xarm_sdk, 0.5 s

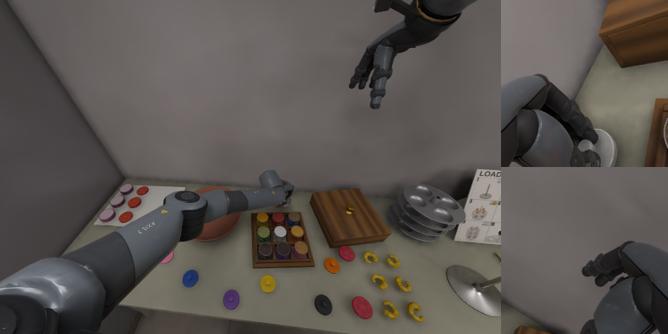R 578 -188 578, 0 0 -100, 100 0 0, 96, tips 17 -13 122, 29 106 123, 6 107 125, -18 107 121. L 677 -72 37, 0 0 -100, -81 58 0, 7, tips 16 -33 123, 24 -56 125, 6 -56 125, -13 -41 58. Base. Camera 133 11 724, 73 10 -67, 14 -99 0
right.set_servo_cartesian([577.6, -188.0, 577.8, -180.0, 0.0, 90.0])
right.set_gripper_position(850)
right.move_thumb(16.8, -12.7, 121.9)
right.move_index(29.1, 106.0, 123.5)
right.move_middle(5.6, 107.0, 124.6)
right.move_ring(-18.0, 106.8, 121.1)
left.set_servo_cartesian([677.3, -71.7, 37.3, -180.0, 0.0, -125.5])
left.set_gripper_position(60)
left.move_thumb(16.2, -32.9, 123.0)
left.move_index(24.3, -56.1, 124.8)
left.move_middle(5.6, -56.4, 124.5)
left.move_ring(-13.4, -41.2, 57.9)
base.move(0.0, 0.0, 0.0)

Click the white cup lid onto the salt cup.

right.set_servo_cartesian([577.2, -187.3, 578.1, -180.0, 0.0, 90.0])
left.set_servo_cartesian([618.4, -66.7, 97.8, -180.1, -0.3, -125.9])
left.set_gripper_position(0)
left.move_thumb(19.6, -57.1, 113.0)
left.move_index(23.3, -42.4, 118.6)
left.move_middle(5.6, -43.6, 118.3)
left.move_ring(-13.4, -42.1, 56.2)
